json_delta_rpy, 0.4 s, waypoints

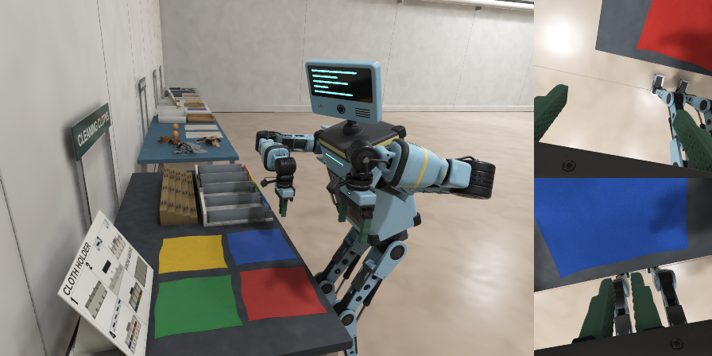R 377 24 132, 0 0 -100, 1 -100 0, 18. L 329 500 311, 0 0 -100, 0 -100 0, 110. Base. Camera 773 1220 743, -24 -91 -34, -97 25 4

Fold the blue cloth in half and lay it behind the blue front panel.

{"right": {"position": {"x": 0.0, "y": 0.1, "z": 0.0}}, "left": {"position": {"x": 33.7, "y": -67.1, "z": -44.0}, "rotation": {"roll": -21.9, "pitch": -5.4, "yaw": -8.7}}}
